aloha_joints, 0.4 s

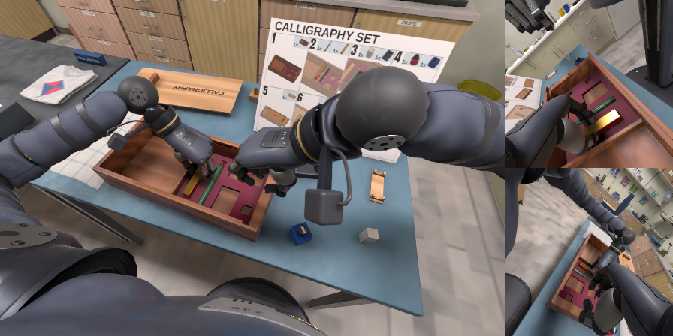R joints 83 22 -69 132 80 -75 27, 300 60 182, 0 0 -100, 14 99 0, 8, tips 17 30 106, 18 63 108, 6 43 74, -10 40 66, -21 39 60. L joints 29 66 -32 120 100 -80 -54, 373 241 41, -2 4 -100, 9 100 4, 14, tips 16 -31 124, 24 -61 125, 7 -61 125, -10 -43 56, -22 -42 51. Torso joints 611. Base. Head 16 56. Camera 119 21 511, 54 16 -82, 28 -96 0
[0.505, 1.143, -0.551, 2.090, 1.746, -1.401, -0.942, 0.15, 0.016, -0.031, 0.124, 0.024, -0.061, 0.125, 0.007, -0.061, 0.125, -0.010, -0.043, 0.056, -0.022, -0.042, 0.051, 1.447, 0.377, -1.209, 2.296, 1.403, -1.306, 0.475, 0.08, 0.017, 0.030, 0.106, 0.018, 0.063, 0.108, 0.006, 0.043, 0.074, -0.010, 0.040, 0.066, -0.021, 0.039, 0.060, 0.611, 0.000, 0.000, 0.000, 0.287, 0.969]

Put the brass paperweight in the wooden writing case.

[0.480, 1.158, -0.539, 2.087, 1.767, -1.379, -0.970, 0.00, 0.018, -0.053, 0.116, 0.022, -0.049, 0.121, 0.006, -0.049, 0.120, -0.010, -0.043, 0.056, -0.021, -0.041, 0.051, 1.447, 0.378, -1.209, 2.297, 1.403, -1.306, 0.476, 0.09, 0.017, 0.030, 0.106, 0.018, 0.063, 0.108, 0.006, 0.043, 0.074, -0.010, 0.040, 0.066, -0.021, 0.039, 0.060, 0.611, 0.000, 0.000, 0.000, 0.287, 0.969]
